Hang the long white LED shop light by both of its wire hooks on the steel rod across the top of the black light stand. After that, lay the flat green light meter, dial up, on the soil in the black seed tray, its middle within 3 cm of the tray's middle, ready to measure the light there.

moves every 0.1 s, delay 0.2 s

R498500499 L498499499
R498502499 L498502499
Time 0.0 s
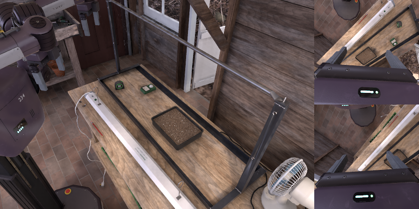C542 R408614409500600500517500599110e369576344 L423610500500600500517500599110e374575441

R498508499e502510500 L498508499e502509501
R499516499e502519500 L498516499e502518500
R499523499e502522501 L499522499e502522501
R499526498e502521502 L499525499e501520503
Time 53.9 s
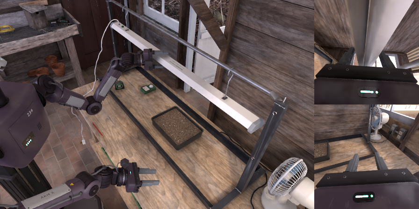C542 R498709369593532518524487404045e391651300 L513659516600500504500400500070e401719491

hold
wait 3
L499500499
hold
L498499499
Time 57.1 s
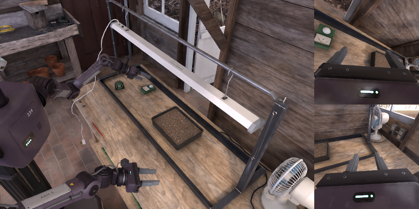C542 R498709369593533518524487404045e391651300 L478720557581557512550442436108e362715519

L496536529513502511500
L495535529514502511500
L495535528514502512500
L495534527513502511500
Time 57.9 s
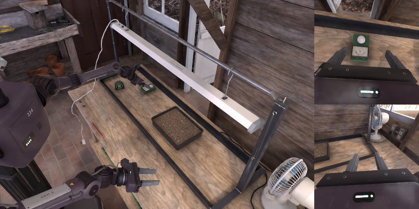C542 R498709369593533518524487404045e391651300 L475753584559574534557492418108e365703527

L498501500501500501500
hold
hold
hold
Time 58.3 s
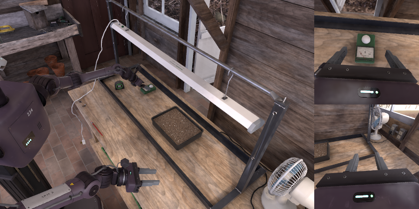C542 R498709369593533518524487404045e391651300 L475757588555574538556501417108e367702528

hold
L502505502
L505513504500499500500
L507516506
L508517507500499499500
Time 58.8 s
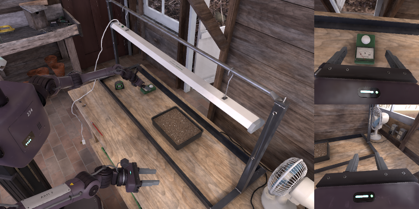C542 R498709369593532518524487404045e391651300 L476759589555574538557500418108e368702528

L507516506500499499500
L505514504
L502507502
hold
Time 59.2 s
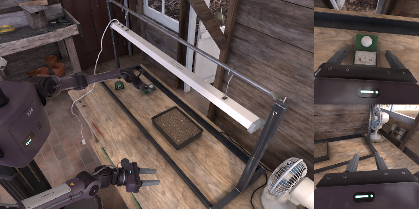C542 R498709369593533518524487404045e391651300 L480767592555574539558500418108e376703525

hold
hold
hold
L499498499500499500460
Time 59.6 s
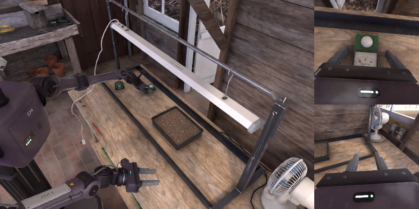C542 R498709369593533518524487404045e391651300 L480769592555574539558500418108e379703524

L499498499500499500460
L498498499500500500460
hold
L498498499
L498499498500500500460
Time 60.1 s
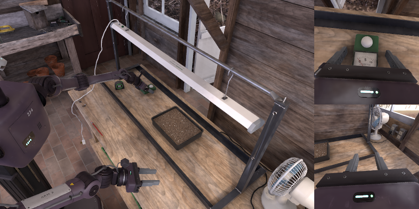C542 R498709369593533518524487404045e391651300 L480769592554574539558500419107e379703524

L499499498500500500460
L499498499500500500460
L498498499500500500460
L498498499500500500490
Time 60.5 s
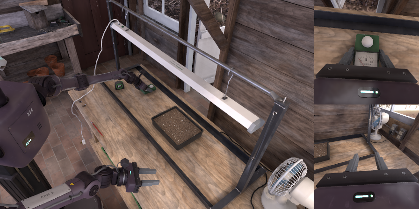C542 R498709369593533518524487404045e391651300 L480769592554574539558500419068e379703524

L498498499500500500490
L498498499500500500490
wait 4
L500490495
L502480490
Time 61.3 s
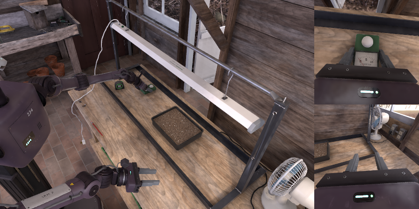C542 R498709369593533518524487404045e391651300 L480769593554575539558500419068e379703524

L505468484e493499503
L507461479e494499503
L510460473e498497502
L513465467e503499499
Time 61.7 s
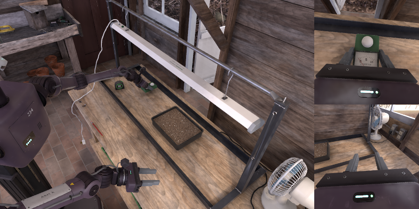C542 R498709369593533518524487404045e391651300 L483759588554575539558500419068e376702526

L516476460e507505494
L519487455e510509491
L520494454500501499500e513510489
L519497454e514510488
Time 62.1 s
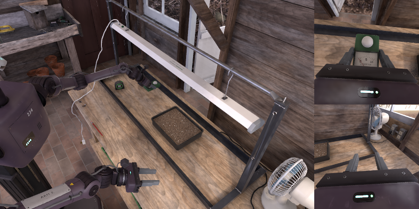C542 R498709369593532518524487404045e391651300 L489747572554575539558500419068e376703526

L519498453e516510487
L519497453e518510486
L519497453e520508484
L519497453e520507483
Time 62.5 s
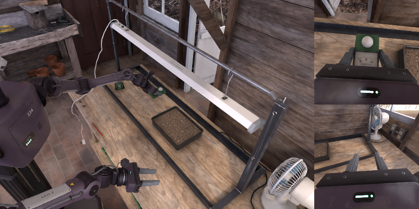C542 R498709369593533518524487404045e391651300 L499746552554574539558500418068e381707521

L519498453e521506483
L519498454e522505482
L519497454
L519497453
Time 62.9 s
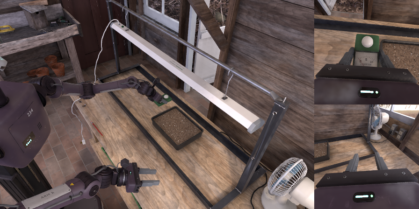C542 R498709369593533518524487404045e391651300 L508746531554574539558500418068e389711514

L519498454
L518499454
L517502457500501499500
L515506461
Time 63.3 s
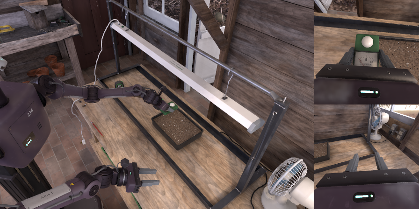C542 R498709369593533518523487404045e391651300 L518746511554574539558500418068e399711506

L513510467
L510513472
L508515477
L506515482
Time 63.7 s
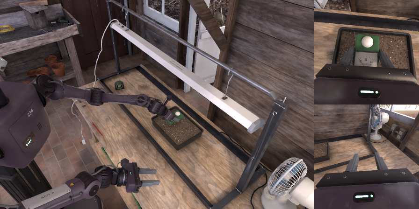C542 R498709369593533518524487404045e391651300 L525750495555574538557500418068e407710498

L503513489500501500500
L499511496
L498505499
hold
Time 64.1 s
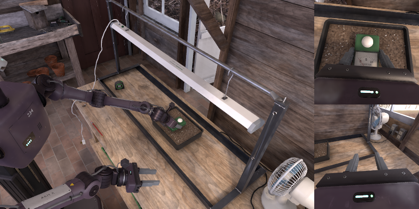C542 R498709369593533518524487404045e391651300 L528757488555574538557500418068e411709493

L498500500
hold
L499500500500499500522
hold
L498500500500500500500
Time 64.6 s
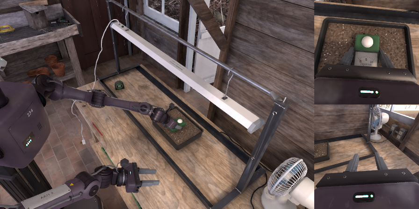C542 R498709369593532518524487404045e391651300 L528758488555574538557500418068e411709493

hold
hold
L499499500
L498497499
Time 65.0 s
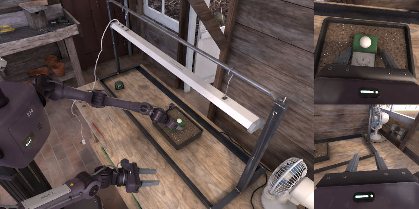C542 R498709369593532518524487404045e391651300 L528758488555574539557501418089e411709493

L493491496
L487483492500500500504
L480474486
L474467482500500500505
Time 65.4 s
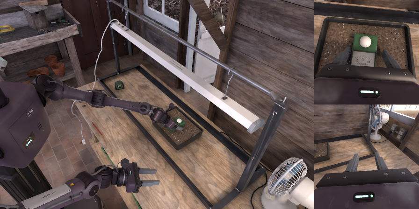C542 R498709369593533518524487404045e391651300 L527758488555574538557500418090e410710493

L469466480
L466468477
L465472476
L466476476
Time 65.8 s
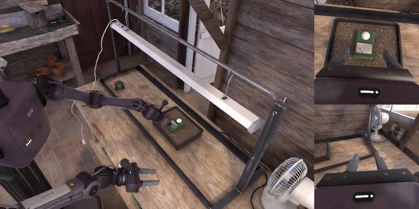C542 R498709369593532518524487404045e391651300 L518746482555574538557500418095e404714495

L472482480
L479488486
L489494493
L496498498
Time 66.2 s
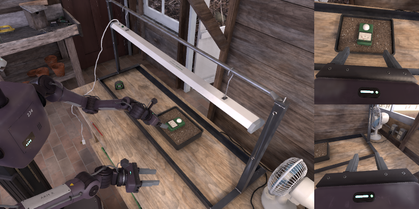C542 R498709369593532518524487404045e391651300 L502733471555574538557500418095e399721492

hold
hold
hold
hold
